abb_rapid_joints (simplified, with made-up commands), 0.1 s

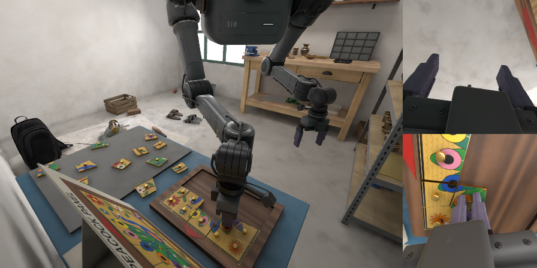R joints 19 -6 -13 69 38 -90 92, 517 -159 35, -3 2 -100, -90 43 4, 11. L joints -40 -4 3 127 15 -87 -20, 200 276 53, 0 0 -100, 0 -100 0, 94. Torso joints 489. Base. Camera 843 -272 496, -86 10 -49, 12 99 0
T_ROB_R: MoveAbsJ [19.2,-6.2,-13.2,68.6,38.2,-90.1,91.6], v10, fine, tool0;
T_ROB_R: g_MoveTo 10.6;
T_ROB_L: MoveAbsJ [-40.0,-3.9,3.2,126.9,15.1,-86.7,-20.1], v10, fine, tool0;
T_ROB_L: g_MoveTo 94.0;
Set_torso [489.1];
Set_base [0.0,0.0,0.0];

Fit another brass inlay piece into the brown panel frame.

T_ROB_R: MoveAbsJ [19.2,-6.2,-13.1,68.6,38.2,-90.0,91.6], v10, fine, tool0;
T_ROB_R: g_MoveTo 29.6;
Set_base [0.0,0.3,0.0];
